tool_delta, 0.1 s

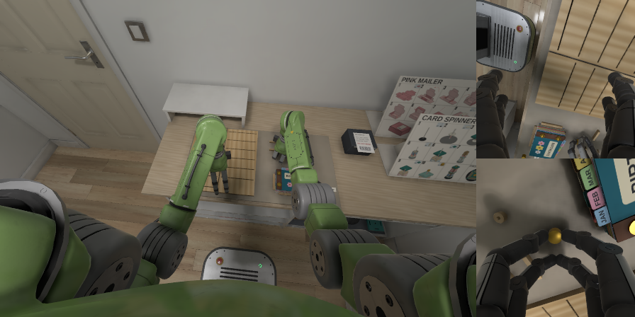R 201 773 473, 1 100 1, -52 1 -86, 13, tips 19 -15 146, 18 14 146, -18 6 146, -18 -6 146. L -72 646 323, 0 100 0, -16 0 99, 126, tips 18 74 147, 18 -75 147, -18 -74 147, -18 74 147. Base. Camera 813, 0 86 52, 100 0 0

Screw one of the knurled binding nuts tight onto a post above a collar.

R503505469500500489487t500506498i500492497m500493497r500509496 L500500500500500500500t500500500i500500500m500500500r500500500 B500500500
